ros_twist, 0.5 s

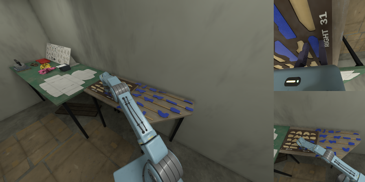R 755 87 34, 0 1 -100, -54 84 1, 29. Head -26 38. Camera 18 147 620, 71 -35 -62, -44 -90 0

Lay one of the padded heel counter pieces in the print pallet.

twist: {linear: {x: -0.087, y: -0.025, z: 0.051}, angular: {x: -0.23, y: 0.00, z: 0.38}}
gripper: {position: 0.048}
head: {pan: 0.00, tilt: 0.00}
